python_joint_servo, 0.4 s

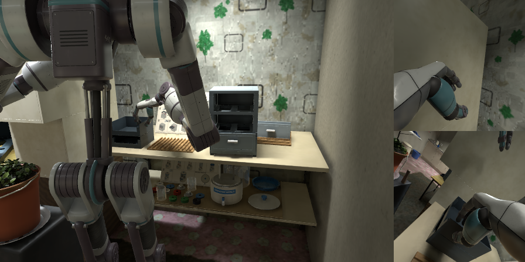R joints 33 13 -25 97 59 -71 -53, 647 56 897, 19 26 -95, 16 94 29, 28, tips 21 34 153, 30 82 154, 6 83 155. L joints 35 51 -27 136 -9 -85 101, 656 298 1216, 79 -11 -60, -47 -73 -49, 56, tips 22 -20 153, 30 -96 155, 6 -96 154. Torso joints 555. Base. Camera -828 -343 1253, 96 6 -27, 5 -100 -3
right.servo_j([0.572, 0.223, -0.440, 1.691, 1.024, -1.233, -0.923])
right.gripper.move(0.028)
right.move_thumb(0.021, 0.034, 0.153)
right.move_index(0.030, 0.082, 0.154)
right.move_middle(0.006, 0.083, 0.155)
left.servo_j([0.605, 0.885, -0.465, 2.373, -0.161, -1.486, 1.764])
left.gripper.move(0.056)
left.move_thumb(0.022, -0.020, 0.153)
left.move_index(0.030, -0.096, 0.155)
left.move_middle(0.006, -0.096, 0.154)
torso.move(0.555)
base.move(0.000, 0.000, 0.000)

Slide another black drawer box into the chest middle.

right.servo_j([0.548, 0.221, -0.448, 1.637, 1.035, -1.183, -0.985])
right.move_thumb(0.021, 0.034, 0.154)
right.move_index(0.030, 0.083, 0.155)
right.move_middle(0.005, 0.082, 0.154)
left.move_thumb(0.022, -0.020, 0.154)
left.move_middle(0.005, -0.096, 0.155)
